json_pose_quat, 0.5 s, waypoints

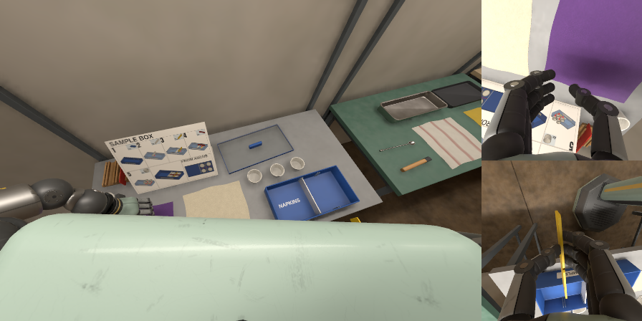R 115 -507 134, -3 12 -99, -32 94 13, 0, tips 0 -8 144, 23 7 146, 0 7 146, -23 7 146. L 229 399 141, 7 -11 -99, -45 88 -13, 22, tips 0 21 144, 23 -19 146, 0 -19 146, -23 -19 146. Base. Camera 116 4 823, 47 1 -88, 3 -100 0
{"right": {"position": [0.115, -0.507, 0.134], "rotation": [0.007, 0.161, -0.985, -0.063], "gripper": 0.000, "thumb": [0.000, -0.008, 0.144], "index": [0.023, 0.007, 0.146], "middle": [0.000, 0.007, 0.146], "ring": [-0.023, 0.007, 0.146]}, "left": {"position": [0.229, 0.399, 0.141], "rotation": [0.020, -0.235, 0.970, -0.063], "gripper": 0.022, "thumb": [0.000, 0.021, 0.144], "index": [0.023, -0.019, 0.146], "middle": [0.000, -0.019, 0.146], "ring": [-0.023, -0.019, 0.146]}, "base": [0.000, 0.000, 0.000]}

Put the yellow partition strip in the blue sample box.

{"right": {"position": [0.287, -0.450, 0.134], "rotation": [0.007, 0.167, -0.984, -0.064], "thumb": [0.000, 0.020, 0.126], "index": [0.023, -0.010, 0.137], "middle": [0.000, -0.010, 0.137], "ring": [-0.023, -0.011, 0.136]}, "left": {"position": [0.230, 0.398, 0.142], "rotation": [0.021, -0.235, 0.970, -0.062]}}
